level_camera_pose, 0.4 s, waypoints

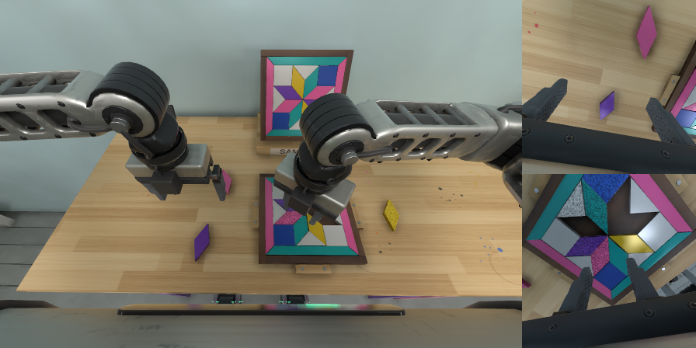R 80 351 157, 0 100 0, 82 0 -58, 47. L -138 333 185, 1 100 0, 100 -1 -1, 110. Base. Head 0 55. Camera 1285, 0 82 57, 100 0 0
R520588289500600500582500442047 L465583296501600500600499499110 B500500500 E500500

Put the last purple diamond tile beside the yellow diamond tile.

R483591282500600500584500446047 L428583302500600500600500499110
